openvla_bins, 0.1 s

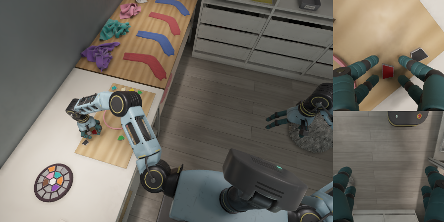R 490 66 784, -2 51 86, -96 -25 12, 112, tips 19 -66 131, 19 66 131, -19 66 131, -19 -66 131. L -399 116 1031, 3 59 81, -88 40 -25, 30, tips 19 23 131, 19 -23 131, -19 -24 131, -19 24 131. Base. Camera 1791, 2 -50 -86

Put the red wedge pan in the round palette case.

128 128 128 128 128 128 255 128 128 128 128 128 128 128 128 128 128 128 128 128 129 129 128 128 128 70 128 128 128 128 128 128 128 128 128 128 128 128 128 128 128
